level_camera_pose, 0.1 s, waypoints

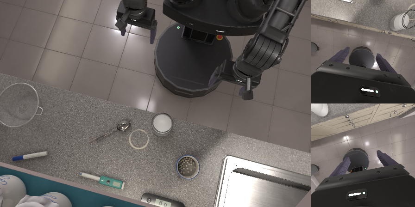R -62 772 427, -3 100 -3, -96 -2 28, 99. L 246 771 232, -2 100 -2, -96 -1 29, 98. Camera 968, 0 98 22, 100 0 0
R484693357497600497404498528099 L561693308498600498404499529098

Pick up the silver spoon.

R478697342486598484409494541050 L567696303489599491410494543049
